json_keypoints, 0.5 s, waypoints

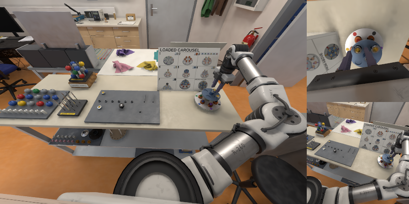R 776 -349 112, 0 0 -100, -97 -24 0, 38. Base. Camera 248 6 543, 66 5 -75, 8 -100 0
{"arm": {"points": [776.0, -348.9, 232.2, 804.2, -342.6, 112.2, 748.0, -356.3, 112.2]}, "base": [0.0, 0.0, 0.000]}

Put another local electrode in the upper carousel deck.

{"arm": {"points": [760.4, -266.9, 274.2, 788.6, -260.5, 154.2, 732.4, -274.2, 154.2]}, "base": [-0.1, -0.2, 0.000]}
